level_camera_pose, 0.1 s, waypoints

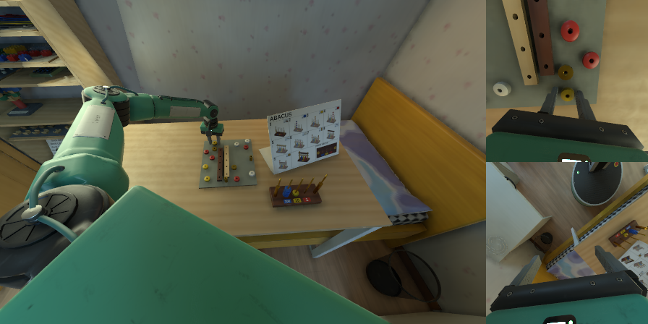R 517 196 21, 0 100 0, -89 0 45, 110. L -159 635 654, -1 100 0, -99 -1 16, 37. Base. Head 27 51. Camera 659, 0 78 63, 100 0 0
R629549255500600500411500545110 L460659413499600500401499516037 B500500500 E500500

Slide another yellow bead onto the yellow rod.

L460659413499600500401499516000 E499500
